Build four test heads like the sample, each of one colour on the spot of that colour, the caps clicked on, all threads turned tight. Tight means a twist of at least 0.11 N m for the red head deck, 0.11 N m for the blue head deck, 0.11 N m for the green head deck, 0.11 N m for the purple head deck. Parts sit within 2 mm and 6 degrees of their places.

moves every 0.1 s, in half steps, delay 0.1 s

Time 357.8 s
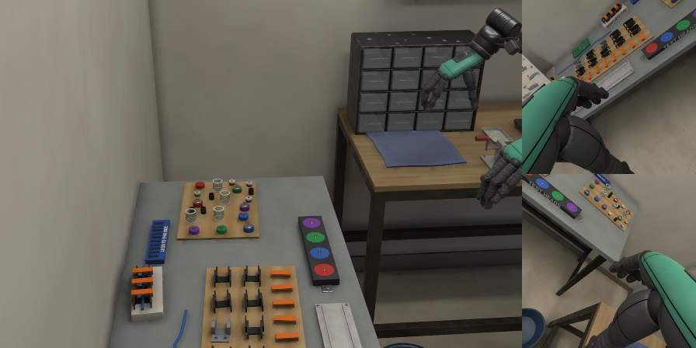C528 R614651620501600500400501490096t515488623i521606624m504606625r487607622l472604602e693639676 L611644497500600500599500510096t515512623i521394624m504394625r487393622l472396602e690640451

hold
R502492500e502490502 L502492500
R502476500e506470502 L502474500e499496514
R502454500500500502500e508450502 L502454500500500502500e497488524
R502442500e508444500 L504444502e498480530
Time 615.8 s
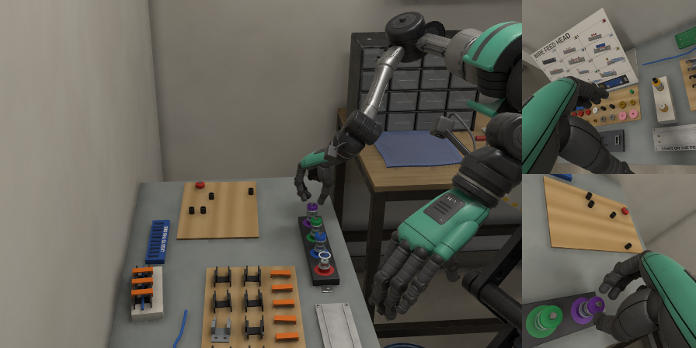C528 R528688573500600500418500557020t515529625i524565626m506564625r490541565l479539559e586611630 L549629412500600500589500546096t515512623i521394624m504394625r487393622l472396602e636633407

Rt500505500i500494500m500495500
R500502500t500503499i500498499m500498499
R500504500t501508497i499496498m500496498r500500498l500500498
R500508500t500502500i500498500m500499500r499500500l501500500
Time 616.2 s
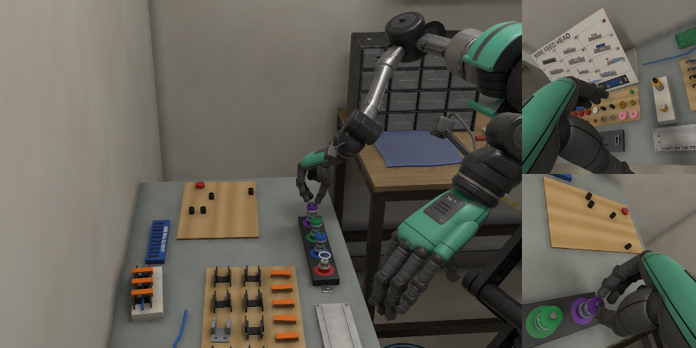C528 R528689573500600500418500557009t515535624i524559625m506559625r490540566l478539560e586611630 L549629412500600500589500546096t515512623i521394624m504394625r487393622l472396602e636633407

R500508500t500506499i500496500m500497500r500500499l501500499
R500512500t501509497i499495499m499495499r500500497l501500497
R502518500t500497501i500501501m500500501r500500501l500500501
R500524500i500503501
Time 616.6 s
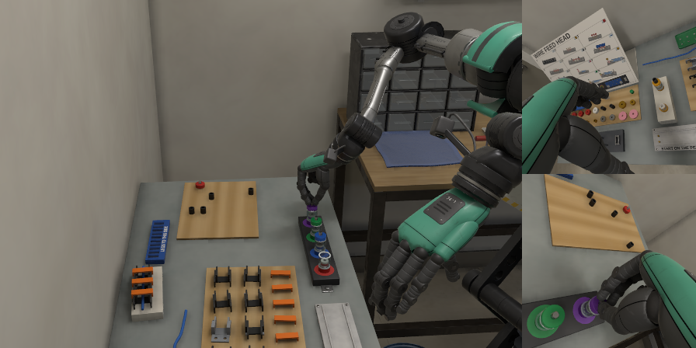C528 R528690572500600500418500557000t515541623i523555625m506555624r490540564l479539557e585611629 L550629412500600500589500546096t515512623i521394624m504394625r487393622l472396602e636633407

R500530502t500493502i501504501r500500502l500500502
R500534502t500493502i501505501m500503501
Rt500492502m500504501
R500522504t500491503i501506502
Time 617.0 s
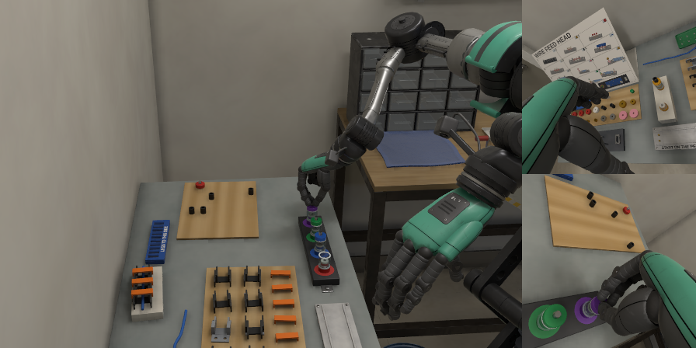C528 R528691572498600500418499557000t515540622i523555624m506556624r490540566l479539560e584611629 L551629412500600500589500546096t515512623i521394624m504394625r487393622l472396602e636633407

R500500504t500492503i501505502
R500480504t501499501i500501501m500499500r500501499l500500499
R498462504t501500500i501502501m500501501r500501500l501500500e516498507
R502452500t500501500l500500501e516498507
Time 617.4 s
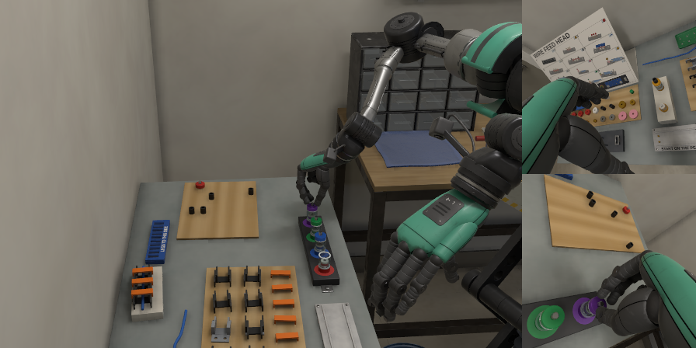C528 R528689573500600500418500557006t515536624i523557625m506557625r490540565l479539559e585611629 L549630412500600500589500546096t515512623i521394624m504394625r487393622l472396602e636634407

R504458500r500500501l500500501e514498505
R502470500e510496503
R500488500e504498500
Re500500498
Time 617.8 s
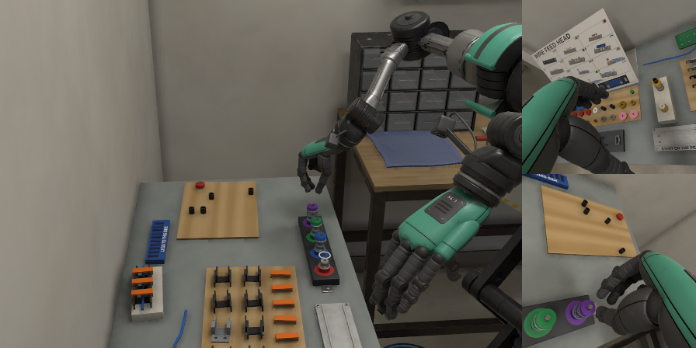C528 R529681573500600500418500557007t515536625i524558625m506558625r490540566l479539560e588610631 L550629412500600500589500546096t515512623i521394624m504394625r487393622l472396602e635634407

hold
hold
R489500513t500498500i500502500m500502500
R473500525t500492500i500508500m500507500
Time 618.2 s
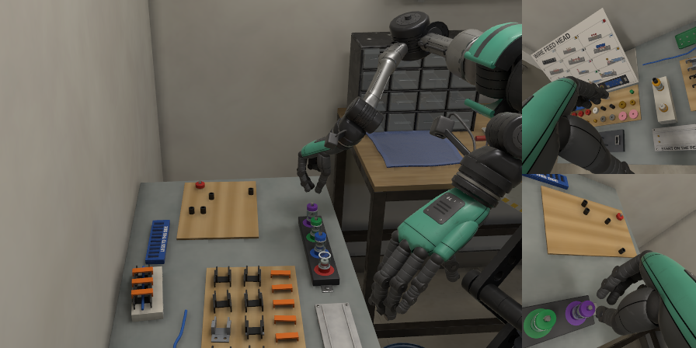C528 R528681573500600500418500557007t515536625i524558625m506558626r490540566l479539560e588610631 L549629412500600500589500546096t515512623i521394624m504394625r487393622l472396602e636634407

R456500542t500490500i500511500m500510500
R443500555
R431502566
R426502572
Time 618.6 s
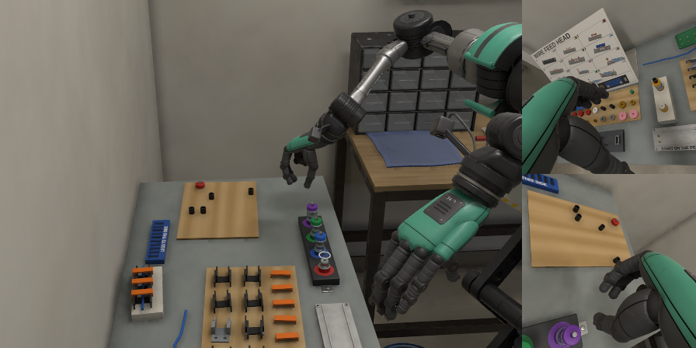C528 R519682582501600500418500557027t515526625i524568625m506568625r490540566l479539560e590610632 L549629412500600500589500546096t515512623i521394624m504394625r487393622l472396602e636634407

R422502576
R420500576
R420502576
R422504574
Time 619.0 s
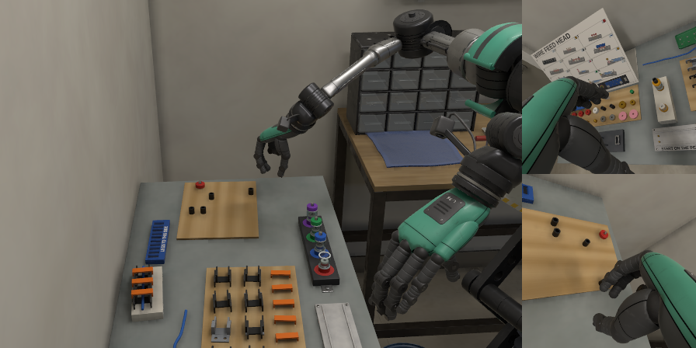C528 R503682597501600500418501557028t515525625i524569625m506569626r490540566l479539560e590609632 L549629412500600500589500546096t515512623i521394624m504394625r487393622l472396602e636634407

R422510574
R422516574
R424526572
R429536568
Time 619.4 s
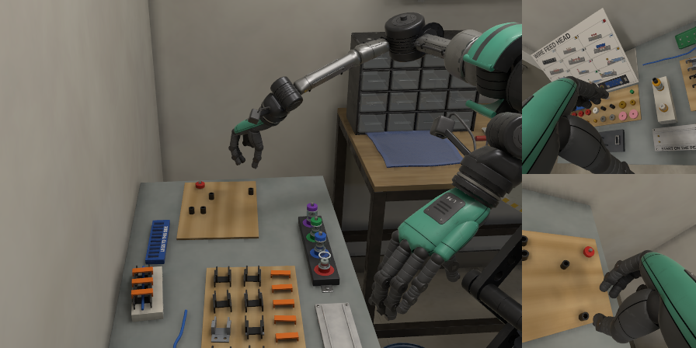C528 R488685612501600500418501557028t515525625i524569625m506569626r490540566l479539560e585610629 L549629412500600500589500546096t515512623i521394624m504394625r487393622l472396602e636634407

R445546551
R462552534e463510474
R481546517e473504479
R490530506
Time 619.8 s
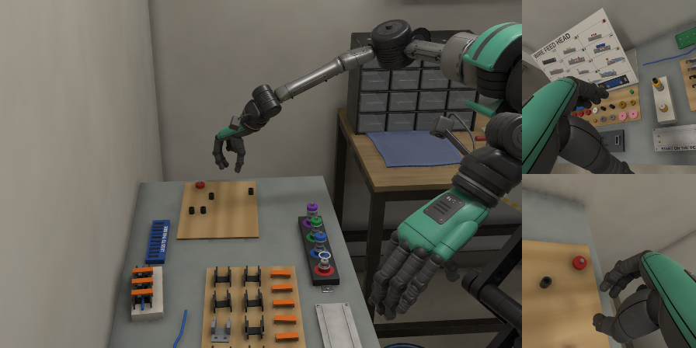C528 R477694622501600500418501557028t515525625i524569625m506569626r490540566l479539560e576614624 L549629413500600500589500546096t515512623i521394624m504394625r487393622l472396602e636634407

R500518502
hold
hold
R500500498
hold
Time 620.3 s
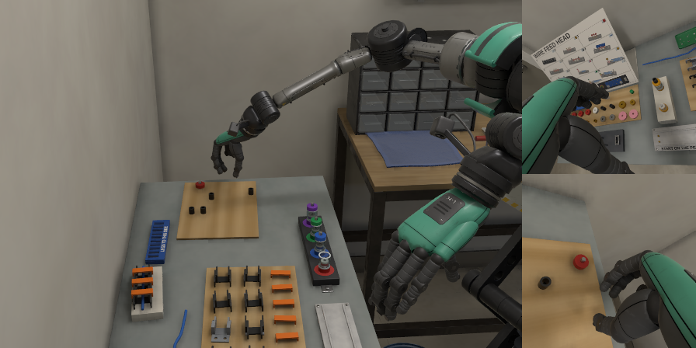C528 R477697622500600500418500558028t515525625i524569625m506569626r490540566l479539560e574614622 L549629412500600500589500546096t515512623i521394624m504394625r487393622l472396602e636633407

B503499500
B510496500
B519492500
B528489500
B532487500
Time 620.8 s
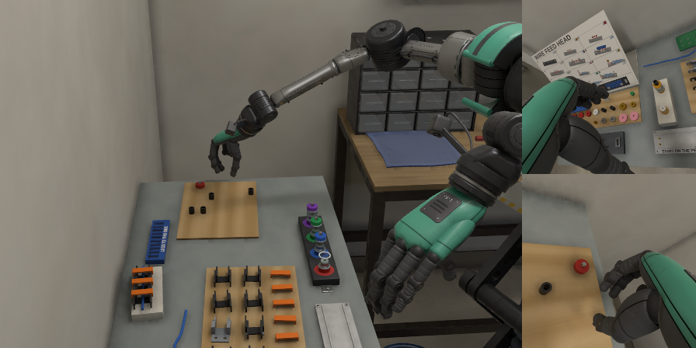C528 R474696622499600500418499558028t515525625i524569625m506569626r490540566l479539560e570614621 L547629412500600500589500546096t515512623i521394624m504394625r487393622l472396602e632633406

B532487500
B526489500
B518493500
hold
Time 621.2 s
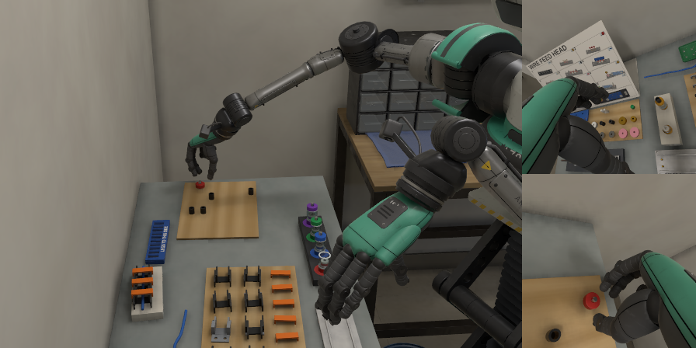C528 R459698620500600500418500557028t515525625i524569625m506569626r490540566l479539560e557614620 L531630411501600500589499546096t515512623i521394624m504394625r487393622l472396602e619633405

hold
hold
hold
hold
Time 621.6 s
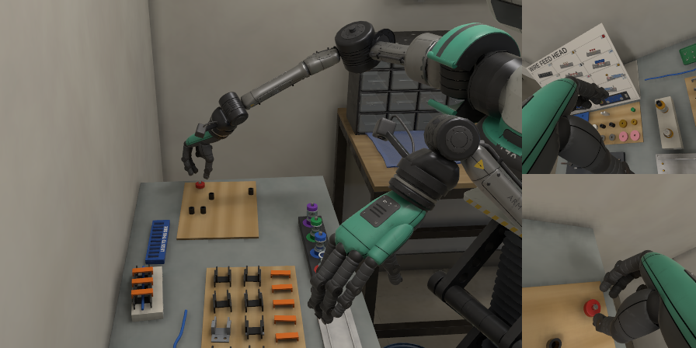C528 R458697620500600500418500558028t515525625i524569625m506569626r490540566l479539560e555614620 L531629411500600500589500546096t515512623i521394624m504394625r487393622l472396602e617633405

hold
hold
hold
hold
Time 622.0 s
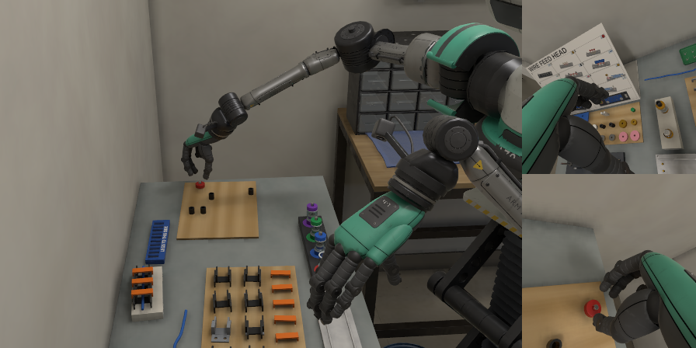C528 R458697620500600500418500557028t515525625i524569625m506569626r490540566l479539560e555614620 L530630411500600500589500546096t515512623i521394624m504394625r487393622l472396602e617634405

hold
R500512500
R502526502
R502534502
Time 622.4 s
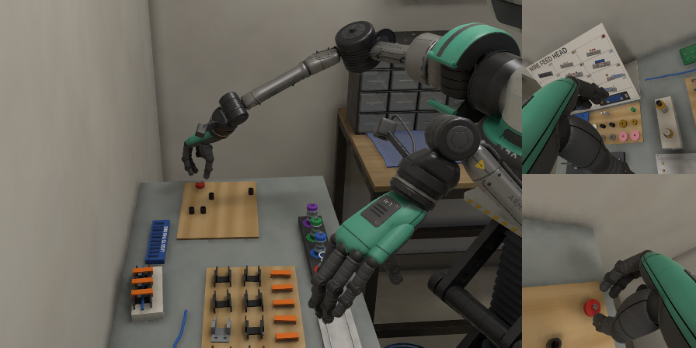C528 R458698620500600500418500558028t515525625i524569625m506569626r490540566l479539560e555614620 L531629411500600500589500546096t515512623i521394624m504394625r487393622l472396602e617633405

R502532502
R500524500
R500518500
R500508500
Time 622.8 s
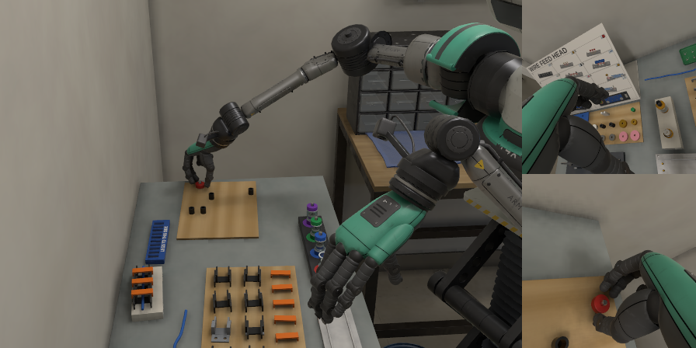C528 R458704620500600500418500557028t515525625i524569625m506569626r490540566l479539560e553616618 L531629411500600500589500546096t515512623i521394624m504394625r487393622l472396602e617633405

hold
hold
Rt500507500i500495500m500494500
hold
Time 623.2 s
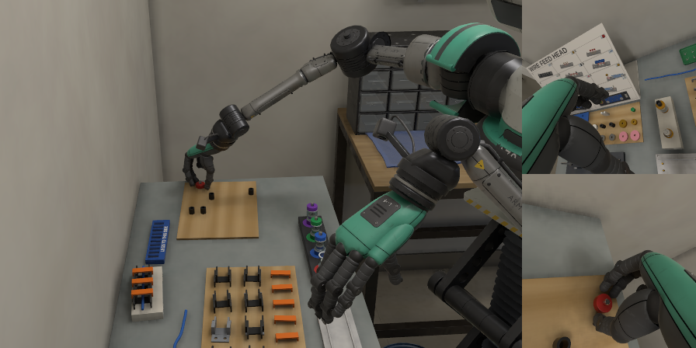C528 R458705620500600500418500557028t515526625i524569625m506568626r490540566l479539560e553616618 L531629411500600500589500546096t515512623i521394624m504394625r487393622l472396602e617633405

Rt500507500i500494500m500494500
Rt500501500i500499500m500494500
Rt500505498i499497499m500498499l500500499
Rt501512496i499495498m500496497r500500498l500500498
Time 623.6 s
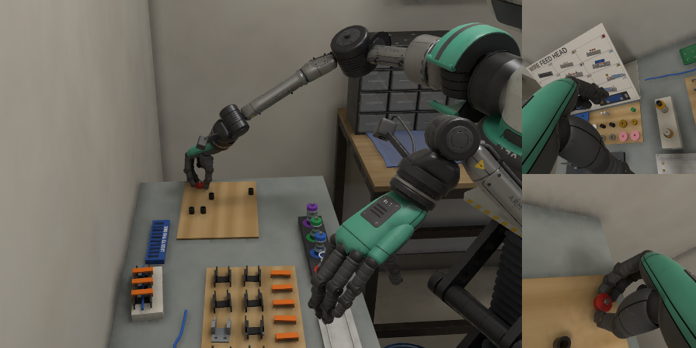C528 R458705620500600500418500557019t515529625i524565626m506562626r490540566l479539560e553616618 L531629411500600500589500546096t515512623i521394624m504394625r487393622l472396602e617633405

Rt501514496i499494498m500496497r500500497l501500497
Rr500500497
R500490500t501512497r500500497l501501497
R500474500r500500497
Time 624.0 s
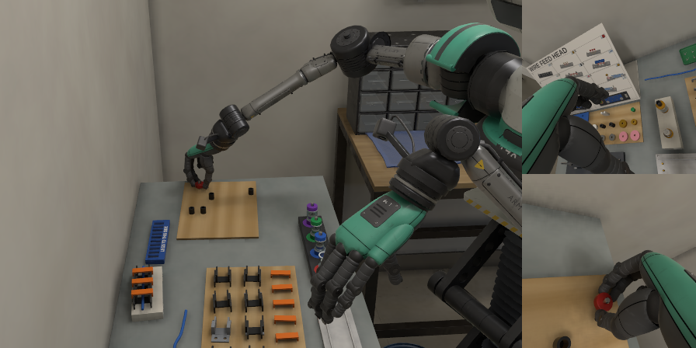C528 R458705620500600500418500557017t515531624i524564625m506562625r490540563l479539557e553616618 L531629411500600500589500546096t515512623i521394624m504394625r487393622l472396602e617633405

R504450496r500500497l500500498
R509428490500502500500r500500497l500500498
R523420473500504500500
R542426450500506500500t501513496i499493498m500494498r500501497l500501498
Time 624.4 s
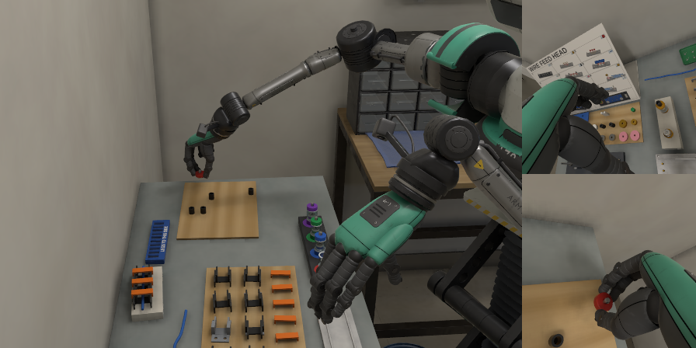C528 R459694619500600500419500558017t515531624i524564625m506562625r490540560l479540554e556614621 L530629411500600500589500546096t515512623i521394624m504394625r487393622l472396602e617633405

R556442429500508500500t501515496i499492498l500501498
R564460419500508500500t502516495i498491498m500493497
R568476412500506500500r499501498l500501499
R572488410500506500500l500501499
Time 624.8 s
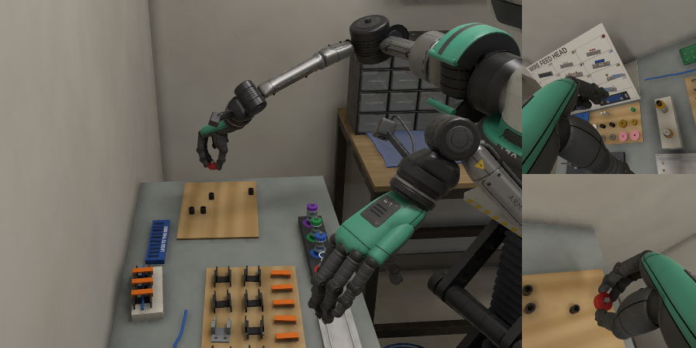C528 R470684605499600500422499562017t515532624i524564626m507562625r490541557l478541552e563611626 L531629411500600500589500546096t515512623i521394624m504394625r487393622l472396602e617633405

R571494408498506500500r500501499
R571500408498506498500
R571502408500506498500
R573502408500506498500
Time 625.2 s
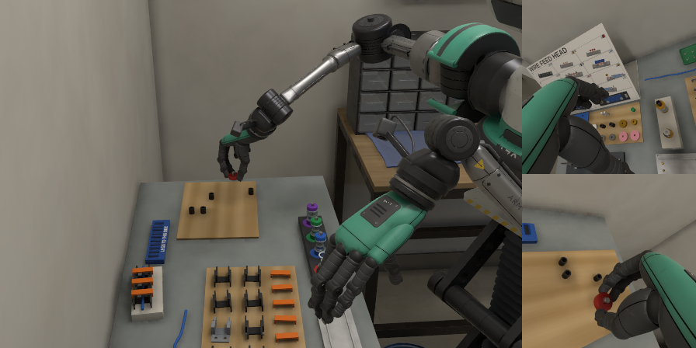C528 R484682587498600500424499565017t515532624i524564626m507562625r490542556l478542551e565611627 L531629411500600500589500546096t515512623i521394624m504394625r487393622l472396602e617633405

R571502408500508500500
R573502408498508498500
R573502408498506498500
R571502408500506498500e448506461
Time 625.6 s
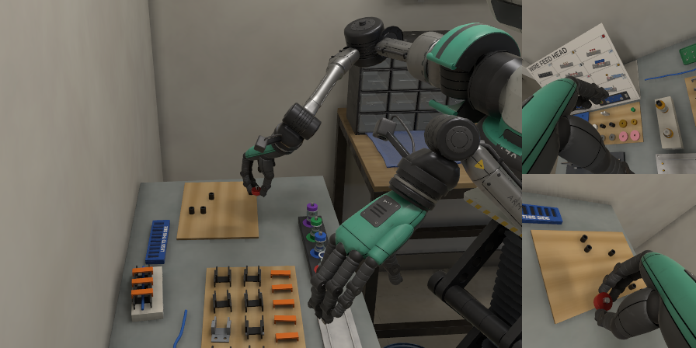C528 R499682569498600500428499569017t515532624i524565626m507562625r490542556l478542551e560612624 L531629411500600500589500546096t515512623i521394624m504394625r487393622l472396602e617633405

R571504408500506498500e441504451
R571500408500506500500
R574502410500506500500
R572502410500508500500t501514496i499492497m499494498r499501500
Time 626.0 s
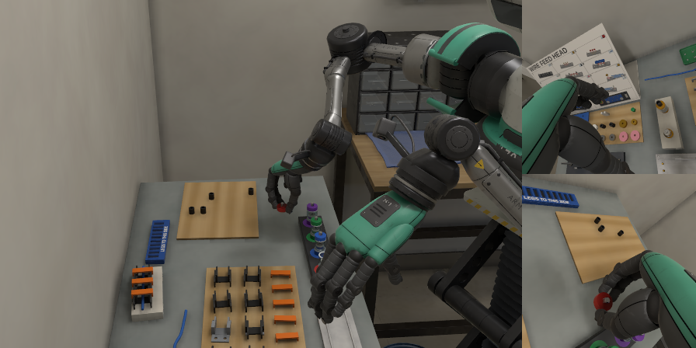C528 R513683551498600500431498572017t515532624i524565626m507562625r490542556l478542551e550613615 L531629411500600500589500546096t515512623i521394624m504394625r487393622l472396602e617633405

R572506410498508498500t501516495i499491497m499493498
R569510408498506498500e441510401
R564516419500504498500e447496399
R549524437500504500500e459486406
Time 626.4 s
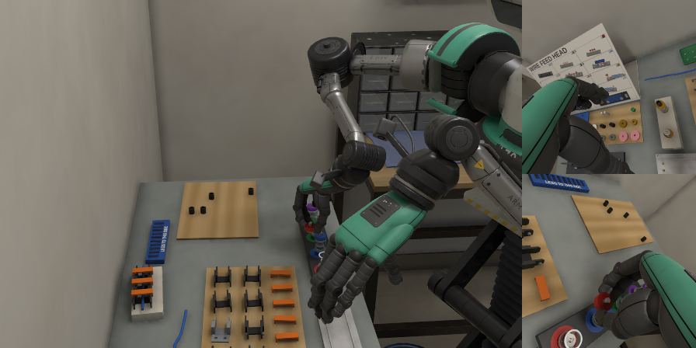C528 R527684533498600500434499575016t515532624i524564625m506562625r490543556l478542551e537617598 L531629411500600500589500546096t515512623i521394624m504394625r487393622l472396602e617633405

R532530462500504500500e475488433
R513530483e488492463
R502524496t502513496i498492498m500495498e495496486
R500512502t501511497i499493498m500496498
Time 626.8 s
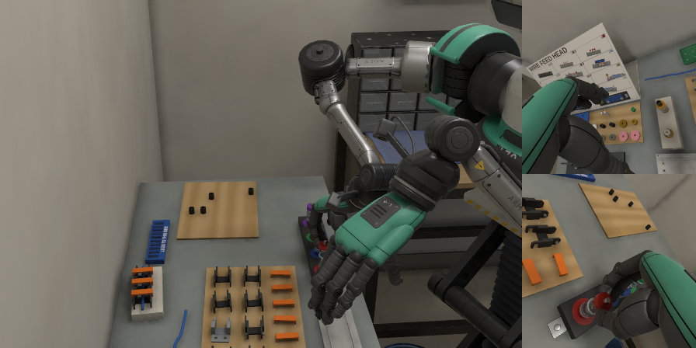C528 R532690526497600500436498577016t515532624i524564625m506562625r490543556l478542551e531615583 L531629411500600500589500546096t515512623i521394624m504394625r487393622l472396602e617634405

hold
hold
hold
R500502498500500498500
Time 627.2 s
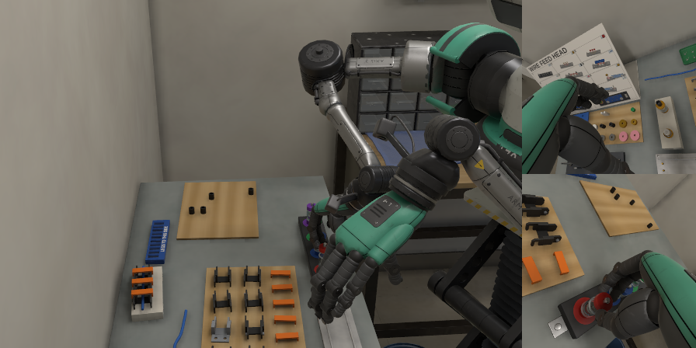C528 R532691526498600500436498577017t515532624i525564625m506562625r490543556l478542551e531615583 L531629411500600500589500546096t515512623i521394624m504394625r487393622l472396602e617633405

R502504496e496490494
R502504496498500498500e497488490
R502504498e498486492
R500506500
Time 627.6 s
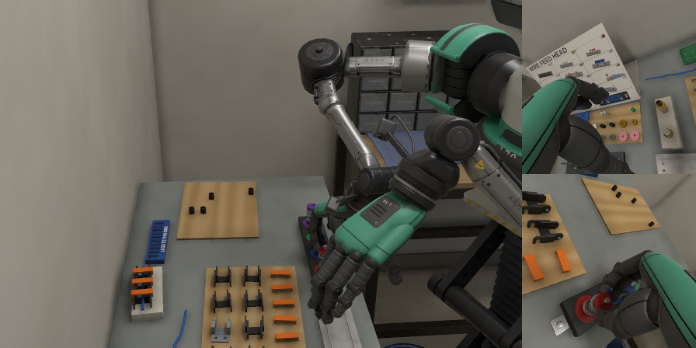C528 R533692525499600499436500577017t515532624i525564625m506562625r490543556l478542551e531613582 L531629411500600500589500546096t515512623i521394624m504394625r487393622l472396602e617634405

R500508502
hold
R500502500
hold
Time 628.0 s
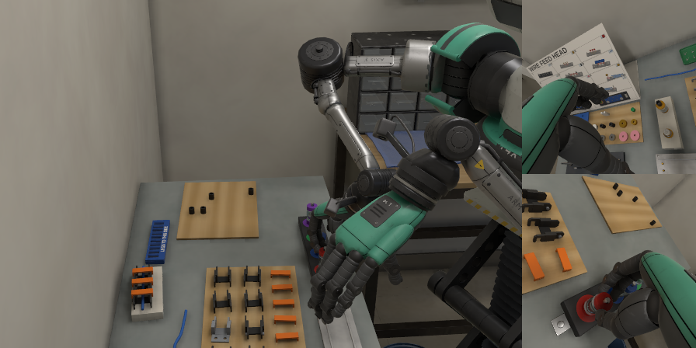C528 R533693526499600499436500577017t514532624i525564625m506562625r490543556l478542551e531613581 L531629411500600500589500546096t515512623i521394624m504394625r487393622l472396602e617633405

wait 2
Rt501505499i499496499m500498499
R500498500500498500500t501500500i500499500m500499500
Rt500499500i500501500m500501500
Rt500499500i500502500m500502500
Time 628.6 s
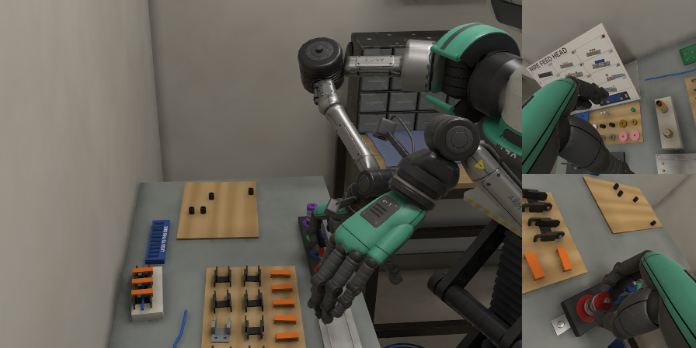C528 R532693526499600499435500576019t515530625i525565626m506563625r490543556l478542551e531613581 L531629411500600500589500546096t515512623i521394624m504394625r487393622l472396602e617633405

R502494500t500498500i500502500m500502500
R500488500t500497500i500503500m500503500
R498478500502500498500
R498474502502502498500t500498500i499500500r500499502l501498502
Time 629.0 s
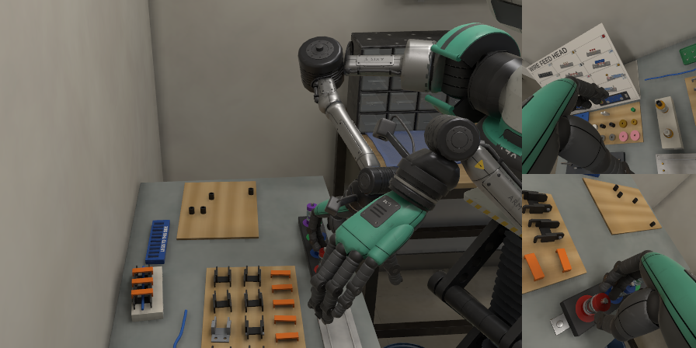C528 R533691526499600499435500576025t514528625i525568626m506566625r490543556l478542551e531612582 L531629411500600500589500546096t515512623i521394624m504394625r487393622l472396602e617633405

R500480502r500498506l501497503
R500492502r500499505l500498505
hold
Rr500500502l500500502
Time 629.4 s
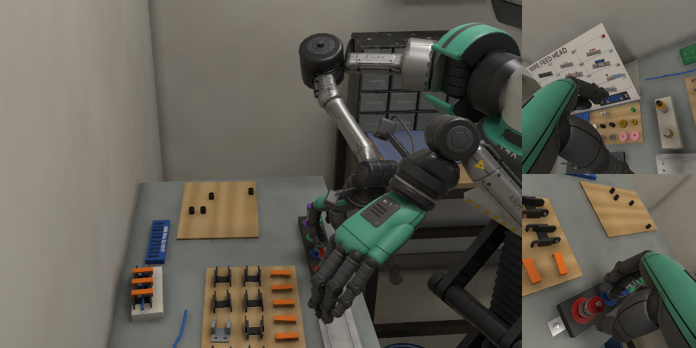C528 R532688526500600500436500577026t514527625i524568626m506567625r490541561l478539555e531611582 L531629411500600500589500546096t515512623i521394624m504394625r487393622l472396602e617633405

Rr500500502l501500502
Rt501506500i500494500m501495500r500499504l501500503
R500498500
Rt500506500i500494500m500495500
Rt500505500i500494500m500495500
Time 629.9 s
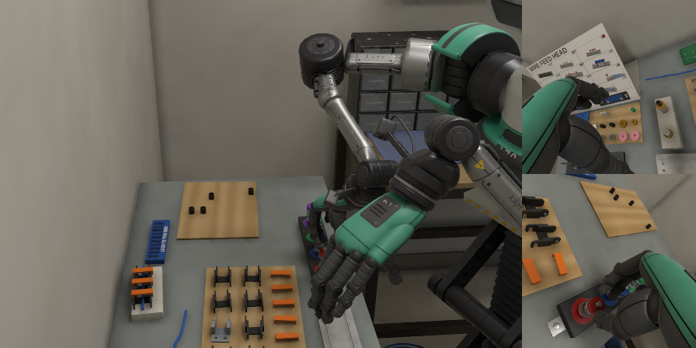C528 R532688526500600500436500577018t515531625i524563626m507563625r490540565l479539559e531611582 L531629411500600500589500546096t515512623i521394624m504394625r487393622l472396602e617633405

R500502500t500505499i500496499m500497499
R500506500t500502500m500498500
R500508500i500499500m500499500
R500508500
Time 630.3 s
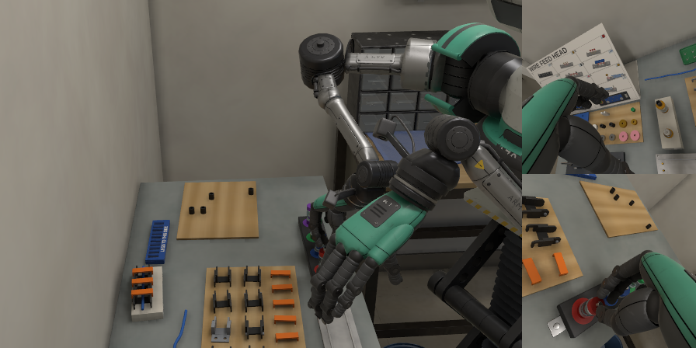C528 R532689526500600500436500577007t515536624i524558625m507559625r490540566l479539559e531611582 L531629411500600500589500546096t515512623i521394624m504394625r487393622l472396602e617633405

R500512500m500499500
R500518500
R500522500
R502530500
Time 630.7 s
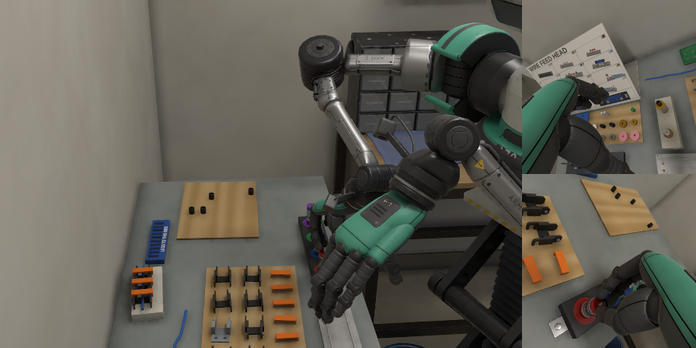C528 R532691526499600500436499577007t515535625i524557626m506557624r490540566l479539559e531612582 L531629411500600500589500546096t515512623i521394624m504394625r487393622l472396602e617633405

R502532500i500501500
Rm500501502
R502520500
R502498500m500500503
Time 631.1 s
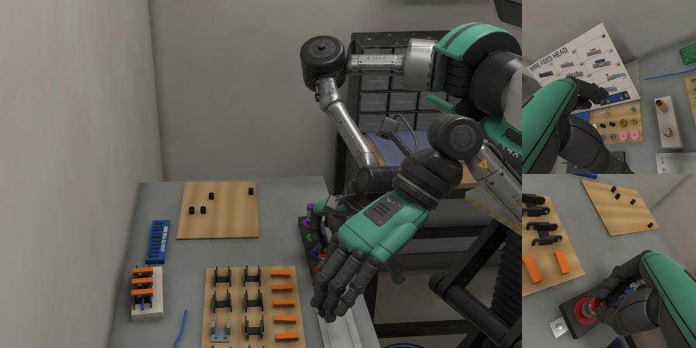C528 R532691526498600500436499577007t515536624i524558625m506558624r490540566l479539559e531612582 L531629411500600500589500546096t515512623i521394624m504394625r487393622l472396602e617633405

R502478500
R502460500e500472508
R502452502e502462504
R502458502m500500499e502462502
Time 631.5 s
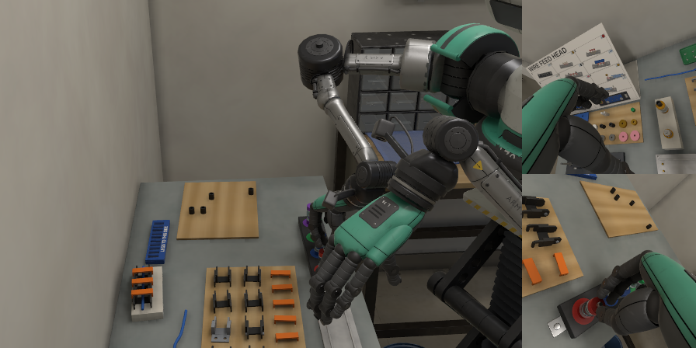C528 R532687526500600500436500577008t515536625i524558625m506558626r490540566l479539559e531610582 L530630411500600500589500546096t515512623i521394624m504394625r487393622l472396602e617634405

R500474500e502476498
R500488500m500500499
hold
hold
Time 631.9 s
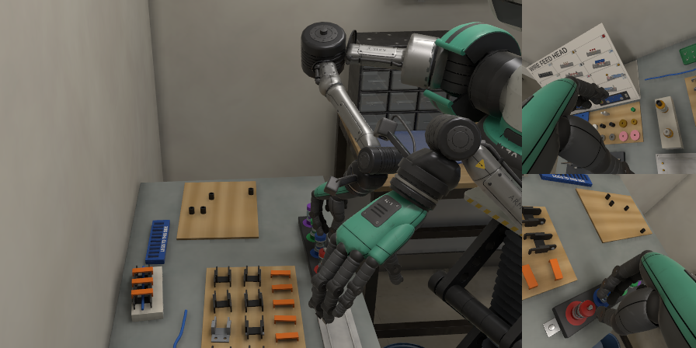C528 R532681526500600500436500577008t515535625i524558625m506558625r490540566l479539559e531605583 L531629411500600500589500546096t515512623i521394624m504394625r487393622l472396602e617633405

R500500500
R498500502t500498500i500502500m500502500
R493500516t500495500i500505500m500505500
R484500533
R475500555
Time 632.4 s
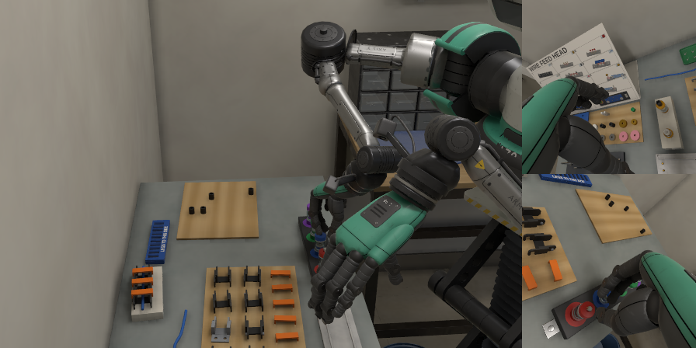C528 R532681527500600500436500577012t515533625i524560625m506560625r490540566l479539559e531605584 L531629411500600500589500546096t515512623i521394624m504394625r487393622l472396602e617633405

R466502576
R459502590
R455502598
R453500603
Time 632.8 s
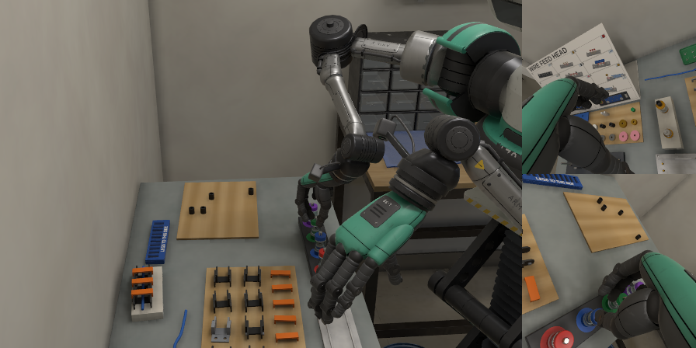C528 R525682541500600500436500577017t515531625i524563625m506563625r490540566l479539559e538605600 L531629411500600500589500546096t515512623i521394624m504394625r487393622l472396602e617633405

R453500603
R453500603
R451500603
R451502603
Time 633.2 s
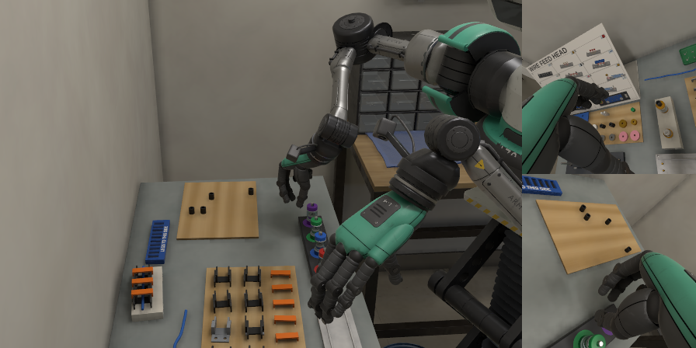C528 R516682561500600499436501577017t515531625i524563625m506563625r490540566l479539559e555609620 L531629411500600500589500546096t515512623i521394624m504394625r487393622l472396602e617633405

R451502603
R453502603
R453504603e561516527
R453512603e549516518
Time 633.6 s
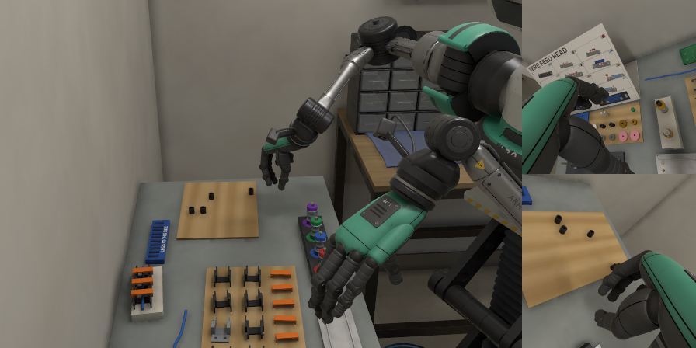C528 R506682582500600499436501577017t515531625i524563625m506563625r490540566l479539559e571613630 L531629411500600500589500546096t515512623i521394624m504394625r487393622l472396602e617633405

R453520601e537512512
R455532594e522506507
R458546586e506500502
R469558566e488492497
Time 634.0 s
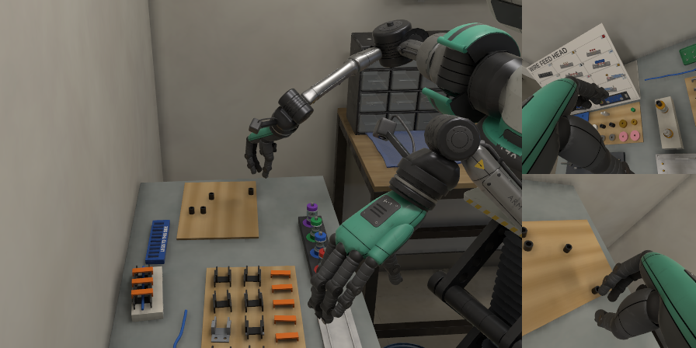C528 R497686602500600499436501577017t515531625i524563625m506563625r490540566l479539559e579615633 L531629411500600500589500546096t515512623i521394624m504394625r487393622l472396602e617633405

R480560541
R491550518
R496534506
R500518500
